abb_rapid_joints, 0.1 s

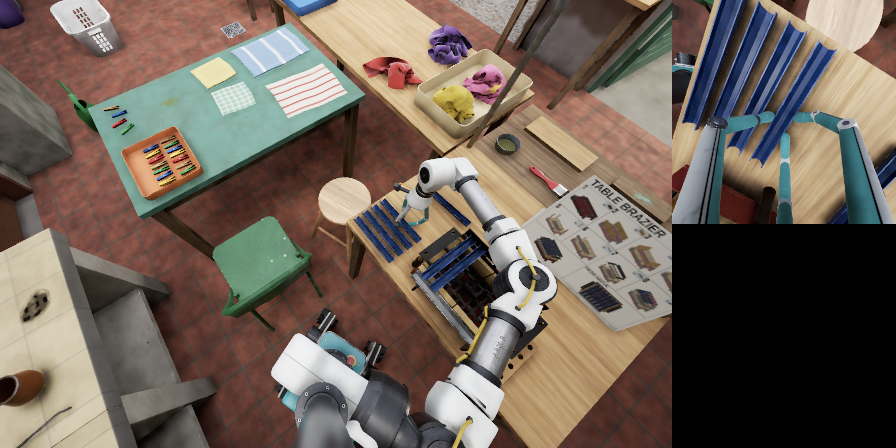R joints 94 12 -99 62 -80 84 -110, 607 46 16, -11 5 -99, 92 -38 -12, 32, tips 0 -23 200, 18 12 200, -18 13 200. Torso joints 291. Base. Camera 103 28 973, 34 22 -91, 53 -85 0
MoveAbsJ [94.0,12.5,-98.6,61.5,-80.2,84.0,-109.5], vmax, fine, tool0;
g_MoveTo 32.2;
Set_thumb [0.0,-23.2,200.5];
Set_index [18.3,12.5,199.6];
Set_middle [-18.2,12.7,199.9];
Set_torso [291.4];
Set_base [0.0,0.0,0.0];

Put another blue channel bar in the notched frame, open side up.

MoveAbsJ [94.3,12.6,-98.7,61.7,-80.0,84.1,-109.4], vmax, fine, tool0;
g_MoveTo 12.3;
Set_thumb [0.0,-10.8,195.0];
Set_index [7.0,2.5,194.2];
Set_middle [-6.8,2.1,194.4];
Set_base [0.1,0.0,0.0];
